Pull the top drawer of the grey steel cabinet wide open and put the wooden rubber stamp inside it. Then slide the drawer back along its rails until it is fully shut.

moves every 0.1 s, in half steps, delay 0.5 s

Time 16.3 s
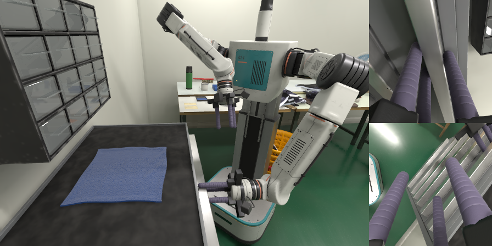C524 R545590423506586449510449415065e483482513 L509615360400499494501400500037e613527382

hold
L500498502500500500538
hold
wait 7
L511498504500500498500
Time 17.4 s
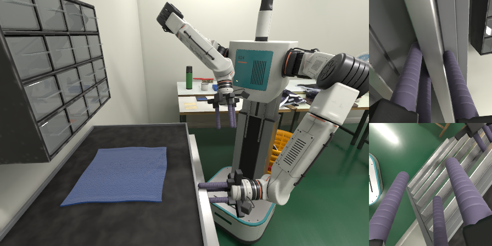C524 R545590423506586449510449415065e483482513 L509615360400499494501400500037e613527381

L527498503500500498508
L551498502
L576498506500500500513e543490490
L589498507e549486491
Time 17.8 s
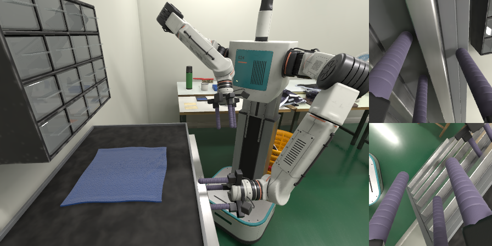C524 R545590423506586449510449415065e483482513 L510615360400499494501400500075e613527381

L587498508e547492491
L571498507
L550498505
L527498505
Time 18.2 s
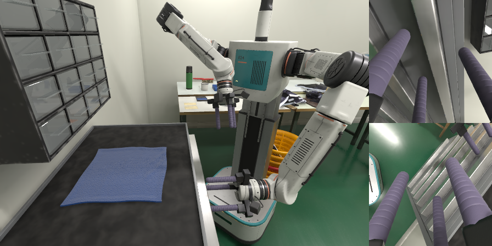C524 R545590423506586449510449415065e483482513 L518615360400500494500400500088e618525380

L509498502500500500503
L500498502
hold
hold
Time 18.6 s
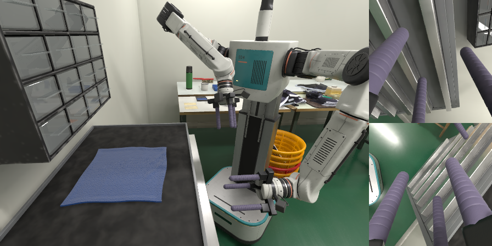C524 R545590423506586449510449415065e483481513 L535615361400500494500400500088e629522378

R501498504
hold
hold
hold
